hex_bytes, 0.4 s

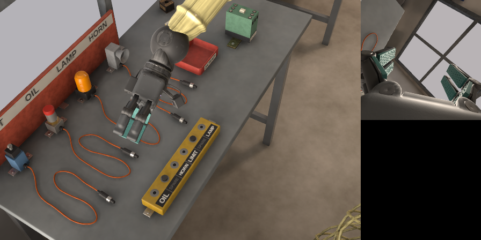R -147 778 551, -43 46 -78, 8 -84 -54, 112. Camera 1953, -3 79 61, 100 4 0

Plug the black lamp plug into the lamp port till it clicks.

5173597A79A54C28F9002
